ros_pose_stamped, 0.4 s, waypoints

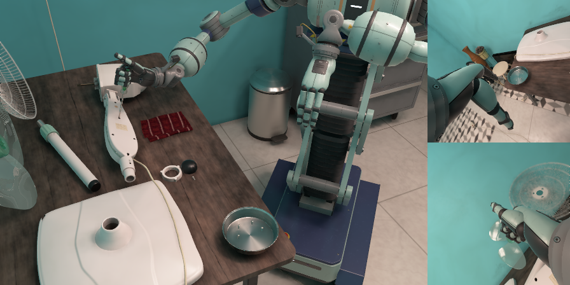R 520 -605 254, 98 11 18, 6 -96 27, 0, tips 68 94 80, 22 46 67, 5 44 65, -12 43 64. L 516 -41 298, 0 0 -100, -100 0 0, 96, tips 15 12 123, 21 -106 124, 4 -106 125, -13 -107 122. Camera 1496 97 982, -71 -29 -64, -38 93 0
right_pose: {position: {x: 0.5202, y: -0.6050, z: 0.2541}, orientation: {x: 0.630, y: 0.123, z: 0.764, w: 0.066}}
right_gripper: {position: 0.0000}
right_thumb: {thumb_x: 0.0678, thumb_y: 0.0937, thumb_z: 0.0800}
right_index: {index_x: 0.0223, index_y: 0.0465, index_z: 0.0672}
right_middle: {middle_x: 0.0052, middle_y: 0.0440, middle_z: 0.0647}
right_ring: {ring_x: -0.0117, ring_y: 0.0433, ring_z: 0.0644}
left_pose: {position: {x: 0.5165, y: -0.0408, z: 0.2982}, orientation: {x: -0.708, y: 0.706, z: -0.001, w: 0.001}}
left_gripper: {position: 0.0960}
left_thumb: {thumb_x: 0.0151, thumb_y: 0.0120, thumb_z: 0.1231}
left_index: {index_x: 0.0211, index_y: -0.1057, index_z: 0.1242}
left_middle: {middle_x: 0.0040, middle_y: -0.1062, middle_z: 0.1253}
left_ring: {ring_x: -0.0125, ring_y: -0.1069, ring_z: 0.1216}

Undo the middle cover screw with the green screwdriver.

right_pose: {position: {x: 0.5077, y: -0.5845, z: 0.2386}, orientation: {x: 0.632, y: 0.297, z: 0.711, w: -0.083}}
right_thumb: {thumb_x: 0.0647, thumb_y: 0.0955, thumb_z: 0.0801}
right_index: {index_x: 0.0223, index_y: 0.0463, index_z: 0.0620}
right_middle: {middle_x: 0.0053, middle_y: 0.0457, middle_z: 0.0582}
right_ring: {ring_x: -0.0122, ring_y: 0.0444, ring_z: 0.0595}
left_pose: {position: {x: 0.5175, y: -0.0418, z: 0.2979}, orientation: {x: -0.708, y: 0.706, z: -0.001, w: 0.001}}
